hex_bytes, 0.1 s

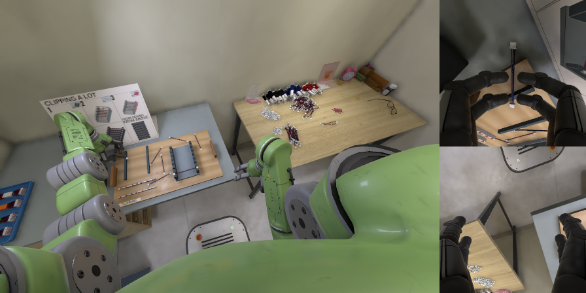R 149 599 228, 0 99 10, -100 0 3, 126, tips 18 -79 144, 18 78 144, -18 78 144, -18 -78 144. L -542 684 374, 16 99 -5, 29 0 96, 11, tips 18 13 131, 18 -14 131, -18 -13 130, -18 14 131. Base. Camera 711, 0 85 53, 100 0 0

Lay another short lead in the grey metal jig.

80080080080080080000080080080080080080080080080080080080082280384E800800800E9D800800800800800800800800800800800800800800800
